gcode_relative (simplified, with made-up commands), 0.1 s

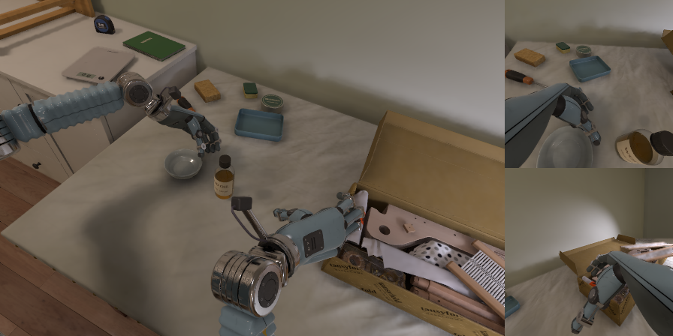R 522 -192 188, 60 45 -66, 66 -74 10, 108, tips 16 23 126, 25 155 127, 7 155 127, -11 156 122, -28 156 103. L 635 136 71, -34 -67 -66, -89 0 46, 60, tips 16 -51 128, 25 -127 127, 6 -127 127, -11 -128 122, -27 -131 106. Camera 174 -201 643, 61 26 -75, 48 -87 9

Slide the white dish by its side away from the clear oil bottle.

T2 G91 G1 X-5.4 Y1.1 Z-5.4 A0.0 B0.0 C0.0 S59.6
